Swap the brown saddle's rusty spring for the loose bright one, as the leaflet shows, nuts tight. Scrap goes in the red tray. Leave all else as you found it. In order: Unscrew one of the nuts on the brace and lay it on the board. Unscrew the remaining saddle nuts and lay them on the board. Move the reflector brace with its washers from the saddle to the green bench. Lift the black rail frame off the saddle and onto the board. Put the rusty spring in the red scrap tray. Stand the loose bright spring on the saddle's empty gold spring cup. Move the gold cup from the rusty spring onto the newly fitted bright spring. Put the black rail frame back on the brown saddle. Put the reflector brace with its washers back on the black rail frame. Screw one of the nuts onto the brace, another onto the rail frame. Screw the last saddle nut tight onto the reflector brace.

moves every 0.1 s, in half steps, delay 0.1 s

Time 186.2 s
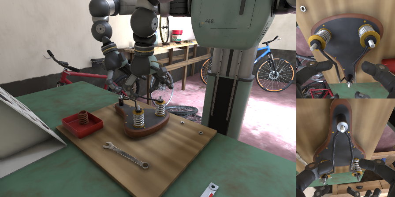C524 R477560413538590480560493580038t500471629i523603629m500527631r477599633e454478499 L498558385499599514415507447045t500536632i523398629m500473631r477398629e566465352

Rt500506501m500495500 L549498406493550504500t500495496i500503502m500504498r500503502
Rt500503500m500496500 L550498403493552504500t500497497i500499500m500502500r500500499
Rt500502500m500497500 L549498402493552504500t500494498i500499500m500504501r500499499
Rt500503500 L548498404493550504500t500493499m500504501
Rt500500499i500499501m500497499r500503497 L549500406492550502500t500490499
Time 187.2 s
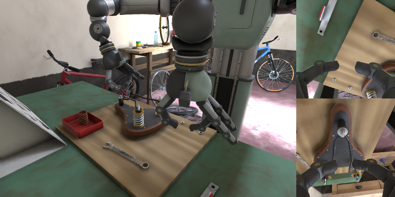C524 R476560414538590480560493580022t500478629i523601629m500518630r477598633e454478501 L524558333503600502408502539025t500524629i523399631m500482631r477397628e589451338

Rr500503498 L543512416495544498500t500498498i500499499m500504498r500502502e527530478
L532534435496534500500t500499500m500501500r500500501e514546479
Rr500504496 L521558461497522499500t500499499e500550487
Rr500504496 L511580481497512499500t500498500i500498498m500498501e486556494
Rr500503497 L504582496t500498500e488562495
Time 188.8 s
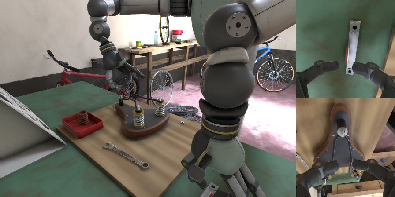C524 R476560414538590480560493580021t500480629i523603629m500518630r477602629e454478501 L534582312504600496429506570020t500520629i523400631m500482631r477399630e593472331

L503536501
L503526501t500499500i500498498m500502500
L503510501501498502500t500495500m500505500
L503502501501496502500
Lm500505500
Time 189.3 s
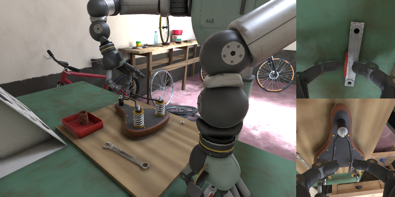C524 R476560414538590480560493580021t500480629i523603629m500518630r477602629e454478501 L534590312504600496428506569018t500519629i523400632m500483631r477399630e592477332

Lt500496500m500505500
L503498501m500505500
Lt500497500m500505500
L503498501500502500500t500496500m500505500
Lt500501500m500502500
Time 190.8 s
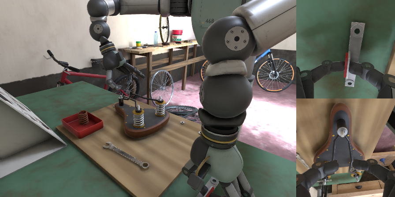C524 R476560414538590480560493580021t500480629i523603629m500518630r477602629e454478501 L534585312504600496428505570002t500512629i523411640m500493630r477410639e593474331

Li500504502
Li500505502r500501500
hold
Li500505502r500502501
L503492501i500505502r500505502
L504486500
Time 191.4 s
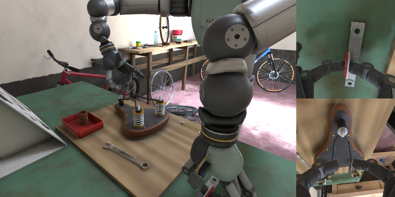C524 R476560414538590480560493580021t500480629i523603629m500518630r477602629e454478501 L534584312504600496428505570002t500512629i523419644m500493630r477413641e593474331

L504472500i500502501r500505503
L504454503r500506503
L502436504
L500424509r500503501
L497420517r500502500
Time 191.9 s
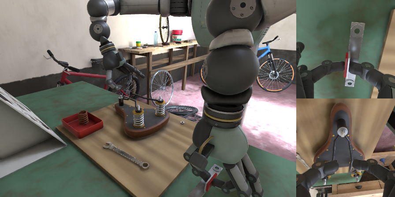C524 R476560414538590480560493580021t500480629i523603629m500518630r477602629e454478501 L534573312504600496428505570002t500512629i523422645m500493630r477421645e595468331

L495422530
L490436543
L483450555
L480464568499500498500
L478476576
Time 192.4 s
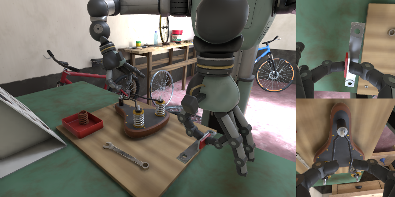C524 R476560414538590480560493580021t500480629i523603629m500518630r477602629e454478501 L530556323503600496428505569002t500512629i523422645m500493630r477423645e596457332

L474486582
L474494582500502500500e462494522
L473498585e455482531
L475500584e454482534
L476500586
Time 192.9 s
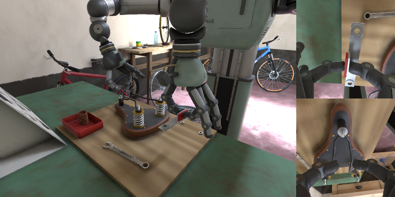C524 R476560414538590480560493580021t500480629i523603629m500518630r477602629e454478501 L522554345504600495429506570002t500512629i523422645m500493630r477423645e588453338

L475498584
L476498581
L476498581502502499500
L478498576
L481498565500500500500e460500536
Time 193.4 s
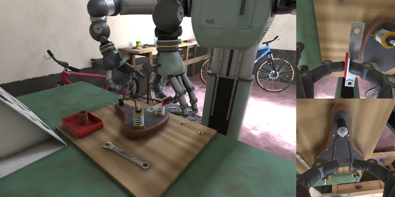C524 R476560414538590480560493580021t500480629i523603629m500518630r477602629e454478501 L514554367504600495429506571002t500512629i523422645m500493630r477423645e576453346

L488498547e470490533
L495498530e479486526
L497498517e488490517
Le493498508
hold
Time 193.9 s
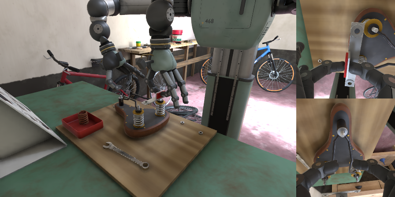C524 R476560414538590480560493580021t500480629i523603629m500518630r477602629e454478500 L511554377504600495429506570002t500512629i523422645m500493630r477423645e570451353

hold
hold
L498498505
L493500513
L484502521500502500500
L478504527
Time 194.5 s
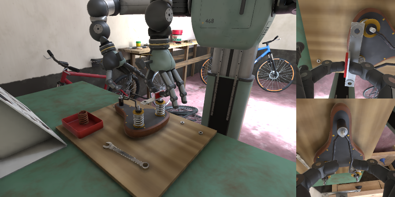C524 R476560414538590480560493580021t500480629i523603629m500518630r477602629e454478501 L509554378504600495429506570002t500512629i523422645m500493630r477423645e569451354

L479504524498500501500
L487506518498500501500
L496508509
L501512502
L502512499
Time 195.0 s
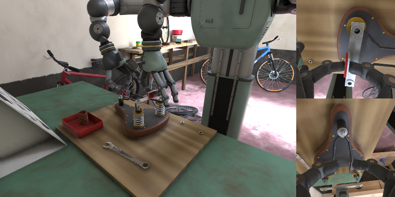C524 R476560414538590480560493580021t500480629i523603629m500518630r477602629e454478500 L504556383504600494430507571002t500512629i523422645m500493630r477423645e563453360

L503510501
L503508501
L503506501
hold
hold
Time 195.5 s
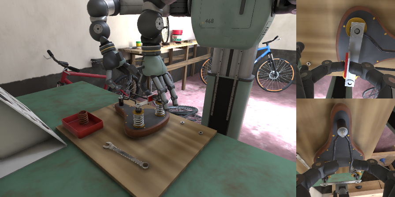C524 R476560414538590480560493580021t500480629i523603629m500518630r477602629e454478500 L504559383504600494430507571002t500512629i523422645m500493630r477423645e562455360

hold
L504500500
L503504501
L503506501
L503508501
L504510500
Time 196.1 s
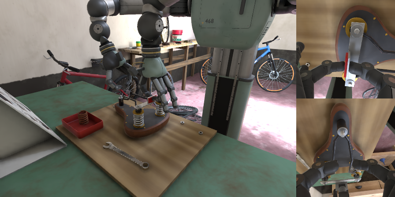C524 R476560414538590480560493580021t500480629i523603629m500518630r477602629e454478500 L504561383504600494430507571002t500512629i523422645m500493630r477423645e562456360

L504510500
hold
hold
R497500508504502504500 Lt500493496m500511493
R488502517509502509500 L503500501500498500500t500498499m500504498
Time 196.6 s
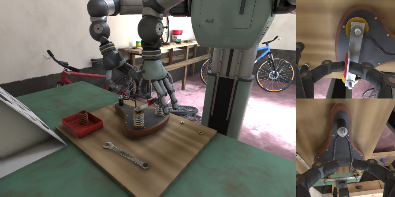C524 R476560414537591480560493580021t500480629i523603629m500518630r477602629e454478500 L504563383504600494430507571002t500512628i523422645m500493630r477423645e562457360

R479506526513504513500 Lt500501500m500500501
R474510533518506518500 L503500501500500500500m500499500
R473510536520506521500e498478483 Lt500501500
R471510537520506521500e499474480 L502496499500502500500t500501500m500499499
R471512537520506521500e497474481 L504482498t500504500i500497499m500497499r500497499
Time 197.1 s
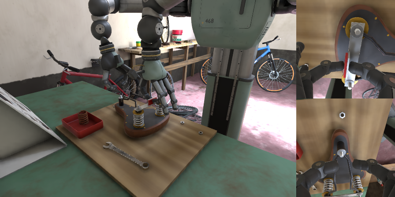C524 R469563422523597492565491575021t500480629i523603629m500518630r477602629e454475499 L504563383504600495430507571005t500514629i523422645m500491631r477423645e562457360

R474518538520506521500e499476476 L504468500t500508501i500490495m500491499r500490495
R479528530516506519500e498478474 L508462503500494500500t500510500i500484491m500490500r500486493
R483542524513506513500e497492472 L513464504500484500500t500506500i500484490m500493500r500483490
R490538512e498502474 L529476508501458502500t500501500i500487491m500497501r500485490
R498530505502500504500 L550492515503430501500i500490492r500489492e524496472
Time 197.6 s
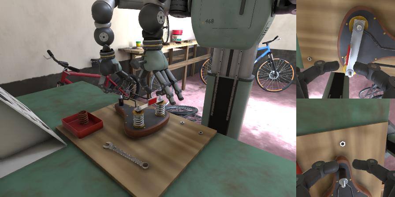C524 R462571431508599506570490570021t500480629i523603629m500518630r477602629e453470494 L506555384504600495424507564022t500522629i523407636m500482630r477408637e564453359

R503516501 L563500518503410501500i500493494r500493494e529502465
L569500521504400498500r500496496e532502466
L572498522503398496500r500497498e532502466
L572502522502398495500e531516464
L566518521502402495500e529536461
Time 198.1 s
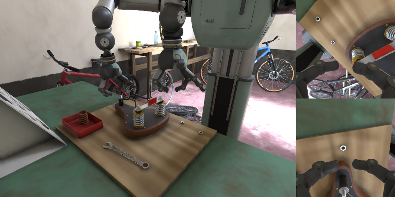C524 R461574431507600506570491571021t500480629i523603629m500518630r477602629e453471492 L523555389505600501402506483021t500520629i523398629m500482631r477398629e572453350

L558538518504412494500i500499500e523550466
L542560512502438495500
L527576509500460496500
L512566505501482497500
L505546502
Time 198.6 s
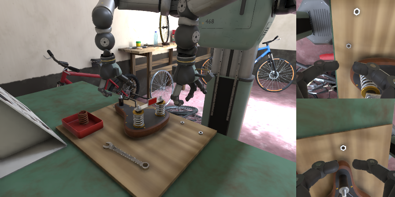C524 R461574431507600506570491570021t500480629i523603629m500518630r477602629e453471493 L534569393507600506429509430021t500520629i523397629m500482631r477397629e577466342

L504522500
L504506500
hold
hold
R502516499 L500516500
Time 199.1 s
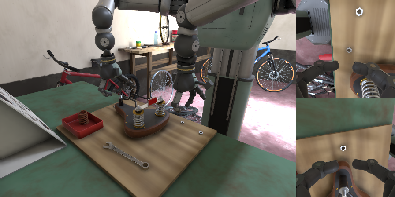C524 R461574431507600506570491570021t500480629i523603629m500518630r477602629e453471493 L534574393507600507429510430021t500520629i523397629m500482631r477397629e576470342

R502536499 L499536498
R502554499 L499554498
R502560499 L499562498
R503552501500498500500 L500552500
R503534501t500502500m500499500 L503534501t500498500m500502500
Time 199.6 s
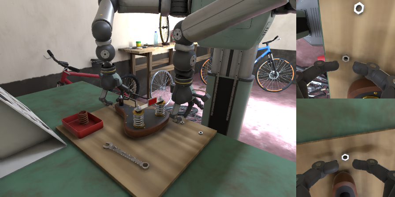C524 R461586431507600507570490571021t500480629i523603629m500518630r477602629e453476489 L533586393508599507429510430021t500520629i523397629m500482631r477397629e574478343

R504516500t500505500m500495500 L503516501499498503500t500495500m500505500
R504502500500498500500 L503504501499496503500m500505500
Rm500495500 Lt500496500m500505500
Rt500503500m500495500 L503498501500500500500t500496500m500505500
Rt500503500m500495500 Lm500505500
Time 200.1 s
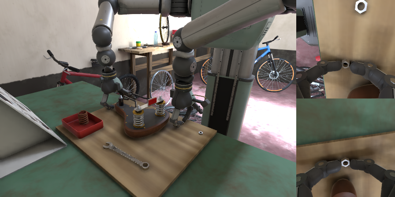C524 R461590431507599507569490572012t500484629i523603629m500514630r477602629e453479488 L533590393506600506430509429011t500516629i523397629m500487631r477397629e574481343

R502498499501502502500t500503500m500495500 L503498501500502500500t500497500m500505500
Rt500499499m500499499 Lt500500499m500502499
R503498501t500501498i500497502m500496497r500498502 Lt500498498i500502502m500505497r500502502
R503492501i500495505r500495504 L502492499i500504504m500505496r500505504
R503480501t500503499i500494505m500495498r500494505 L502478499t500496498i500506505m500506497r500506505
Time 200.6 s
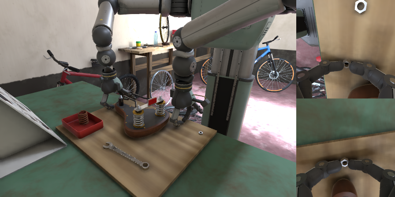C524 R461590431507600507570490571008t500485628i523601630m500511630r477602630e453479487 L533589393507600506430509430007t500515629i523398630m500490631r477398630e574481344

R503464501t500503499i500494505r500494505e500480504 L503456501i500506505r500505504
R503448501m500495498r500494505e500474509 L504434500i500506504m500506497r500506505
R503428501t500505498i500497502m500494497r500493505e501468515 L504412500500502500500t500495497i500506505m500507496r500506505
R504412500i500499500m500493497r500493505e503462514 L503398501t500494497i500507505m500508496r500507505
R508412494498492501500t500506497m500492496r500493504 L495398503500502500500i500507504r500504503
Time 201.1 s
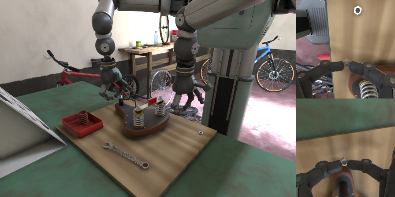C524 R461576431507600507570491571007t500485629i523590639m500510630r477592637e453473491 L533573393506600507429509430007t500515629i523406637m500490630r477406637e576472342

R515428486496478502500i500501499r500493504e504460496 L484410504498506501500e500422518
R525450470495458503500i500502499r500493504e504458476 L458434505496516504500i500505503r500503502e481422538
R535470458493440504500r500493504e503468461 L435460508495524507500i500507504r500502501e465450547
R537486453493434504500i500503498r500493503e503480456 L420480511496528509500e455476549
R534498456493440504500e502490459 L424496509495526507500r500501501
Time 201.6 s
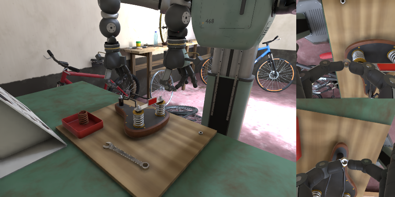C524 R467562423502600503540496592007t500486629i523588641m500510631r477583643e454463489 L522554394503600503420504440007t500514629i523416642m500490631r477412640e574454348

R526508471495460503500 L449508505495518507500i500503501r500504502
R516512487496480502500 L475512504497510504500
L495508503499504503500i500502501r500502501
R504500500 Li500502501r500503501
hold
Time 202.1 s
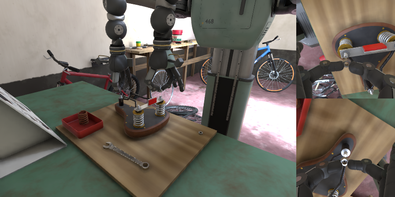C524 R471564418500600500516500599007t500486629i523587642m500510631r477578644e454462483 L511556395500600500413500450007t500514629i523421644m500490631r477415642e566453356

hold
R503508501t500506497m500491495r500499501 L503508501t500494496m500510495r500504502
R504518503m500490495 L502516504t500493496m500510494r500505502
R504518503t500507496 L502518504
R504514503 L503514501m500511494
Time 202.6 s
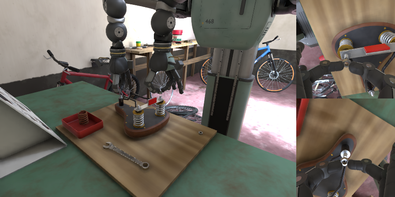C524 R471566418500600500516500599007t500486629i523587642m500510631r477578645e454463482 L511559396500600500413500450007t500514629i523422645m500490631r477421645e566455356

R504512500m500490494 L504512500
R504512500 L504512500
R503510501 L503512501
R503508501500502500500 L501510502500506500500
R503504501500518500500 L503504501500540500500
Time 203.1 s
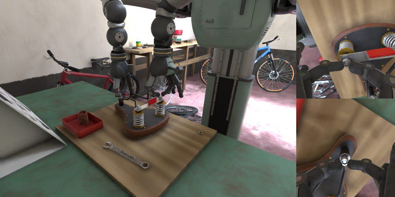C524 R471570418500600500516500599007t500486629i523587642m500510631r477577645e454465482 L512562396500600500413500450007t500514629i523422645m500490631r477423645e565457356

R503502501500538500500 L503504501501574502500
R503502501500546500500 L503504501501590502500
R503502501500548500500 L504504500500596500500
R503502501500548500500e500502496 L504504500498596501500e495470521
R503502501500548500500 L504504500498596501500
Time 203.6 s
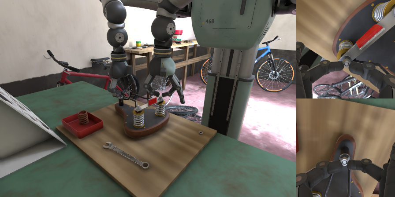C524 R471570418500600500550500587007t500486629i523587642m500510630r477577645e453467482 L512562395500600500402500519007t500514629i523422645m500490631r477423645e565453358

R503502501500548500500 L504504500500596500500
R503502501500548500500 L504504500500596500500
R503502501500548500500 L504504500501594502500
R503502501500548500500 L504504498501596502500
R503502501500548500500 L504504498500596500500e496494511
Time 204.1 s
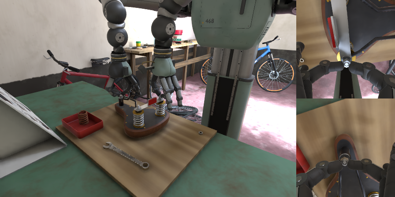C524 R472570418500600500582500557007t500486629i523587641m500510630r477577645e453468482 L512562395499600500452500588007t500514629i523422645m500490631r477423645e564445363

R503502501500546500500 L504504498500588500500
R503502501500530500500 L504504500500556500500
hold
L506504499500504500500
hold
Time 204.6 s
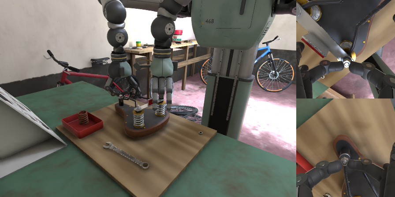C524 R472570418500600499594500534007t500486629i523587641m500510630r477577645e453469482 L511562395499600500501500600007t500514629i523422645m500490631r477423645e564442366

Rt500505497i500501499m500492496 Lt500495497m500508496
Rt500502499i500501500m500497499 Lt500498499m500503499
Rt500499500m500501500 Lt500501500m500499500
Ri500501499
R503502501500496500500 L504502500499494498500
R501500502501478502500e501492493 L503502501499454498500
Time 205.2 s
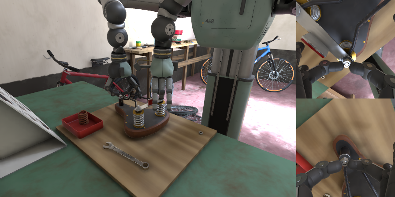C524 R472571418500600500594500534008t500485629i523586641m500511630r477577645e453469482 L511563395500600500501500600008t500515629i523422645m500489630r477423645e564442366

R500500500501456502500t500498500m500502500 L502502504500412500500t500502500m500498500
R502498499502448499500t500496500m500503500 L501500502500394500500t500504500m500496500
R502498499502446499500t500498500m500503500 L501500502500392500500
R500498500500444500500 L501500502500390500500
R503498501500446500500i500505497r500507497 L503498501499388498500t500499500i500494497r500494497
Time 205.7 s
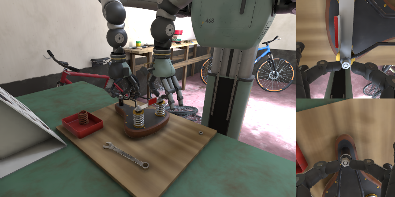C524 R471571418500600500571500570014t500482629i523586641m500514630r477577645e453468481 L511563395499600500426500568015t500518629i523422645m500486630r477423645e564449361

R503498501500446500500e502490495 L503498501499390498500i500489494r500489494
R504498500500446500500t500503500i500515488m500499500r500524484 L503498501500390500500t500497500i500476484m500502500r500475484
R503498501500446500500t500506500m500495500 L502498499500388500500t500494500m500505500e504528485
R503498501500450500500 L503498501500398500500t500495500
R503498501500466500500m500495500 L503498501500434500500m500500499
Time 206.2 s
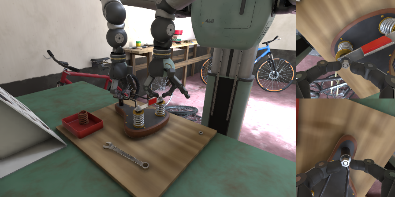C524 R471571418500600500528500596010t500485629i523599632m500513631r477598633e454466481 L511563395500600500404500471011t500515629i523401632m500486631r477400632e565458356

R503498501500484500500t500499500m500499499 L501500502500472500500t500496500m500499499
R503500501501494502500t500501498i500499501m500495496r500498502 L502500499500492500500t500500499m500503498r500501500
Ri500497503r500496504 L503500501500500500500t500499498i500504503m500507497r500504503
R502500499498508501500t500503499m500495498r500495504 L504500500500518500500i500505504r500506505
R502498499498520501500i500495504r500494505 L503500501500540500500t500499499i500505504m500506498r500504503
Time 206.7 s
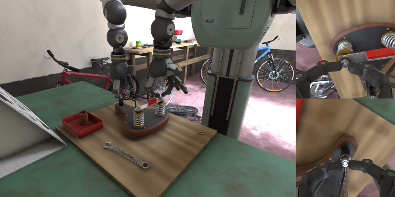C524 R471571418500600500517500599008t500486628i523601631m500511630r477600631e454465480 L511563395499600500412500453008t500513628i523399630m500487630r477400631e565460355

R502498499500536500500i500494505r500496503 L502500499500570500500i500504503r500504503
R502500499500546500500t500503499i500494505m500495498r500495504 L502500499500594500500i500504503r500505504
R503500501500552500500t500503498i500494504m500494497r500495503 L502500499499604503500i500504503r500503503
R503500501500554500500t500504498i500494504m500493497r500495503e501502497 L502500499499606503500r500503503e496466520
R502500499500554500500i500495503m500492496r500495503 L502500499500606500500i500503503r500504503
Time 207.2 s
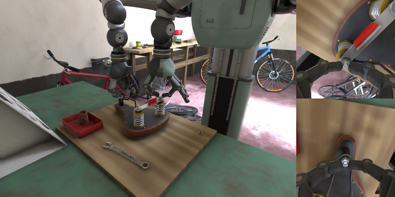C524 R471571418500600500553500585007t500487629i523593637m500511630r477592637e453467481 L511563395500600500404500527008t500514628i523405635m500488630r477406636e565455357

R502500499500554500500t500505498i500493504m500491496r500493504 L502500499500606500500i500503503r500502501
R503500501500554500500 L503500501501606502500i500503502
R503500501500552500500t500506497i500493504m500490495r500493504 L503500501501604502500i500502501r500501500
R503500501500548500500i500494503r500493503 L503500501501596502500
R503500501498542501500t500505497i500496502m500492496r500496502 L503500501500582500500m500503499
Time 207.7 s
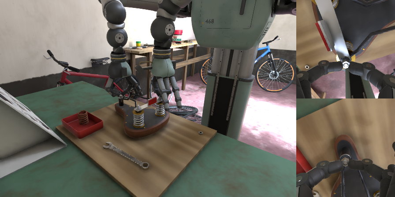C524 R471570418500600500587500549007t500487629i523584642m500511630r477584642e453468482 L511563395500600500469500595008t500514628i523409638m500488630r477409638e564447363

R503500501500526500500t500502499i500501500m500497499r500501500 L503500501500552500500t500499500m500501500r500499500
R502500499500506500500t500499500i500504498m500501500r500505498 L503500501500516500500t500501500m500499500
R502500499500480500500r500504498e500496496 L503500501500460500500
R503500501500456500500m500501500 L503500501500414500500
R503500501500446500500 L502500499500392500500
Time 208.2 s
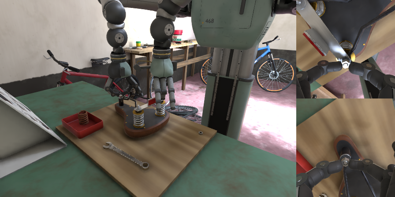C524 R471571418500600500590500544008t500486629i523585642m500512630r477585642e453469482 L511563395500600500478500598010t500514628i523409638m500487630r477408638e563445365

R503500501501444502500t500497500m500502500 L502500499500388500500t500502500m500499500e503534479
R503498501501446502500t500497500m500503500e503490492 L503498501500390500500
R503498501500446500500t500497500 L504498503499392498500m500499500
R502498499500446500500i500501499r500501499 L503498501499392498500m500499500
R503498501500446500500t500502500i500517488m500498500r500517488 L502500499500390500500t500498501i500489491m500501501r500489491e501530484
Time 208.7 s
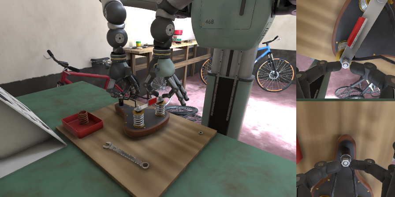C524 R471571418500600500556500583014t500483629i523586641m500515630r477585641e454467481 L511563395500600500405500532012t500516628i523409638m500486630r477408638e564453358

R503498501500446500500t500506500m500495500 L502500499500388500500t500495501m500504501
R504498500500448500500 L503498501500396500500m500500501
R504500500500466500500m500495500r500506495 L503498501500432500500t500495500m500499500
R503498501500484500500t500499500m500498499 L503500501500470500500t500500499i500498499m500503498r500499499
R503500501500494500500t500501499i500498502m500494497r500498502 L503500501499492498500t500499498i500501501m500507496r500503503
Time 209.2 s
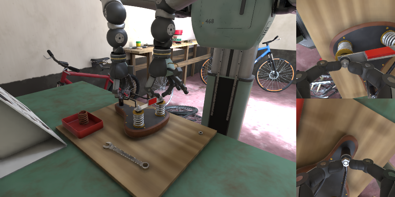C524 R471571418500600500518500598008t500487629i523602630m500512631r477602630e454466481 L511563395499600500413499452009t500512629i523398629m500486631r477398629e565461354

R503500501t500501498i500495504r500494505 L503500501500502500500t500499498i500503503m500507497r500506505
R503500501500508500500t500503498i500494505 L503500501500518500500i500506505m500505498r500506505
R502500499500520500500r500495504 L502500499500540500500i500506505
R502500499500536500500t500503499i500495504r500495504 L502500499500570500500i500506505r500505503
R502500499500548500500r500495503 L503500501501594502500i500506505r500505503e496470515
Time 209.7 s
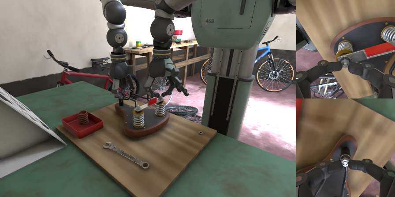C524 R471571418500600500526500597008t500486628i523597634m500511630r477596634e454466481 L511563395500600500405500470008t500513628i523403634m500487630r477403634e565460355

R502500499500554500500 L503500501499604503500i500505503r500505503
R502500499500556500500e500502496 L504500498499608503500
R503500501500554500500r500499501 L504500498500608500500i500501500
R503500501501554502500 L504500498500606500500i500501500r500501501
R503500501501554502500 L502500499501606502500
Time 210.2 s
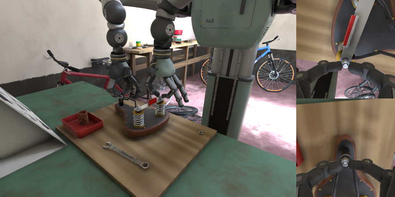C524 R471571418500600500569500573007t500486628i523593637m500511630r477592637e453467481 L511563395500600500422500562008t500513628i523409637m500488630r477409637e564451359

R503500501500554500500 L502500499501606502500
R503500501500548500500 L504500498499596503500
R503500501500542500500t500502499m500496498 L503500501498582501500m500503499
R503500501500526500500t500501500m500499500 L503500501500550500500t500499500m500501500
R503500501500512500500t500499500m500501500 L503500501500522500500t500501500m500499500
